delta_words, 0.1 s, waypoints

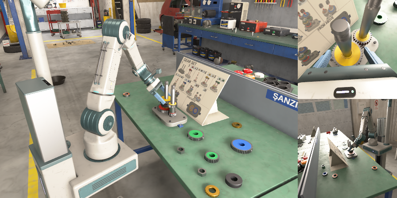R 86 542 1147, 66 71 -24, -34 0 -94, 95. Base. Camera 644, -1 43 90, 100 2 0

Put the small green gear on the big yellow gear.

R left 4 up 52 near 2 tipaway 0 B500500500
